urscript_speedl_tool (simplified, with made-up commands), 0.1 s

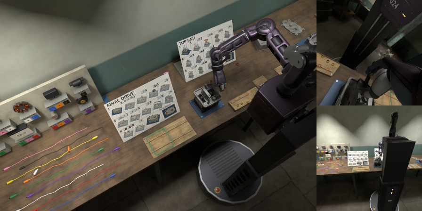R 299 1168 756, 1 100 2, 29 2 -96, 38, tips 12 14 104, 21 61 105, 4 67 106, -9 36 47, -18 35 43. Base. Camera 1407, -5 88 48, 100 5 0

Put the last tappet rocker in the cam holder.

speedl(in_tool([-0.098, 0.013, 0.076, 0.05, -0.02, -0.77]), a=5)
rq_move(184)
set_thumb([0.000, 0.000, 0.000])
set_index([0.000, 0.000, 0.000])
set_middle([0.000, 0.000, 0.000])
set_ring([0.000, 0.000, 0.000])
set_little([0.000, 0.000, 0.000])
set_base([0.000, 0.000, 0.00])
